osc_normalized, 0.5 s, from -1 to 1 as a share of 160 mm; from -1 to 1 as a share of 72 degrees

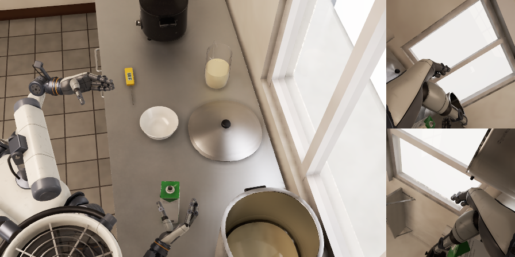R 325 -317 275, 73 61 31, 60 -79 14, 96, tips 15 -12 123, 21 106 124, 4 106 125, -13 107 122, -28 104 102. L 403 73 516, -17 -97 16, -99 17 -3, 96, tips 15 12 123, 21 -106 124, 4 -106 125, -13 -107 122, -28 -104 102. Camera -271 -727 1764, 49 30 -82, 57 -82 4

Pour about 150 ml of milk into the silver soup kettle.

[-0.040, 0.116, -0.534, -0.075, 0.233, -0.068, -1.00, 0.000, 0.000, 0.000, 0.000, 0.000, 0.000, 0.000, 0.000, 0.000, 0.000, 0.000, 0.000, 0.000, 0.000, 0.000, 0.000, 0.000, 0.000, 0.000, 0.000, 0.000, -1.00, 0.000, 0.000, 0.000, 0.000, 0.000, 0.000, 0.000, 0.000, 0.000, 0.000, 0.000, 0.000, 0.000, 0.000, 0.000]
